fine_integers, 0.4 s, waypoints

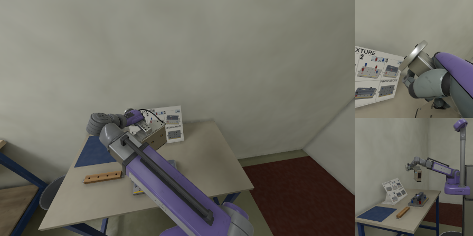R 570 198 396, 30 -25 -92, 57 -73 38, 0, tips 37 65 101, 19 31 74, 6 28 73, -8 26 69, -19 28 64. Base. Head -16 39. Camera 39 149 840, 74 -22 -63, -28 -96 0
56992,19812,39583,26235,9323,2821,0,3660,6535,10093,1910,3139,7355,575,2842,7348,-831,2581,6855,-1936,2840,6411,0,0,0,-2842,6864

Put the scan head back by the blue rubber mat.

60048,20866,41649,26070,8175,4680,0,3361,7035,9793,2020,2964,7150,578,2842,7351,-791,2564,6803,-1750,2921,5233,-1,-6,-3,-2827,6863
